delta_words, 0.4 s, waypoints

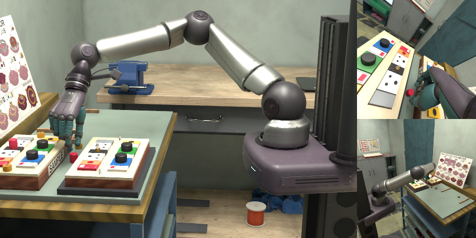R -266 483 1372, 0 100 0, -30 0 -95, 15, tips 15 26 125, 15 68 125, 7 44 74, -10 40 66, -21 39 59. Base. Camera 547, 0 29 96, 100 0 0

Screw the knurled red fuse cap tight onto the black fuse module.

R left 2 down 10 ccw 2 close 1t500500500i499499500m500500500r500501500l500500500 B500500500
